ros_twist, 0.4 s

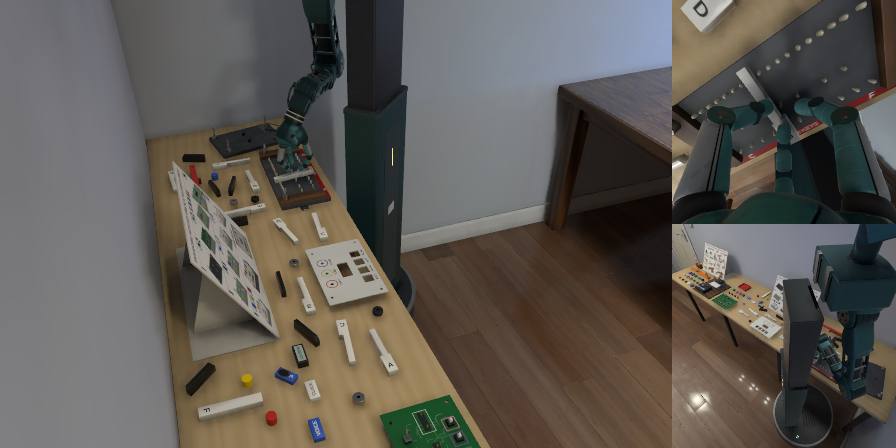R 89 166 57, 8 -9 -99, -26 -96 6, 30, tips 0 -23 153, 20 12 152, -20 11 152. Base. Camera -791 1507 954, 39 -72 -58, -89 -46 -3

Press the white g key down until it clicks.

twist: {linear: {x: -0.001, y: -0.001, z: -0.027}, angular: {x: 0.00, y: 0.00, z: 0.00}}
gripper: {position: 0.030}
thumb: {thumb_x: 0.000, thumb_y: 0.000, thumb_z: 0.000}
index: {index_x: 0.000, index_y: 0.000, index_z: 0.000}
middle: {middle_x: 0.000, middle_y: 0.000, middle_z: 0.000}
cmd_vel: {linear: {x: 0.000, y: 0.000}, angular: {z: 0.000}}
